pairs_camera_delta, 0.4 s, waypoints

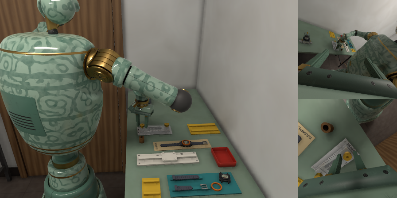R -35 137 1230, 0 90 44, -93 -17 34, 35. L -443 -302 1278, 80 49 -33, -39 1 -92, 110. Base. Camera 1499, 0 -90 -43

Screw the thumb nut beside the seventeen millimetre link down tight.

R: position x=+0 y=+0 z=+0 rotation rx=-0.2 ry=-44.4 rz=-21.2 | L: position x=+0 y=+0 z=+0
